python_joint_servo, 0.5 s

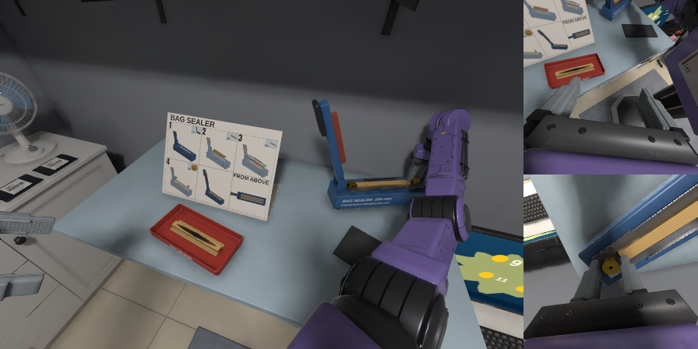R joints -20 72 -107 40 -13 134 125, 138 -849 936, -1 0 -100, 92 39 0, 33. L joints 116 48 82 98 129 83 -81, 449 47 1167, -22 -75 -62, -97 26 3, 94. Torso joints 722. Base. Camera 110 -60 1451, 54 -53 -65, -71 -71 0
right.servo_j([-0.341, 1.254, -1.863, 0.701, -0.230, 2.339, 2.175])
right.gripper.move(0.033)
left.servo_j([2.027, 0.835, 1.439, 1.716, 2.247, 1.450, -1.422])
left.gripper.move(0.094)
torso.move(0.722)
base.move(0.000, 0.000, 0.000)

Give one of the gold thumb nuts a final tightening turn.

right.servo_j([-0.458, 1.248, -1.722, 0.821, -0.320, 2.469, 2.105])
right.gripper.move(0.037)
left.servo_j([2.027, 0.837, 1.439, 1.717, 2.247, 1.450, -1.422])
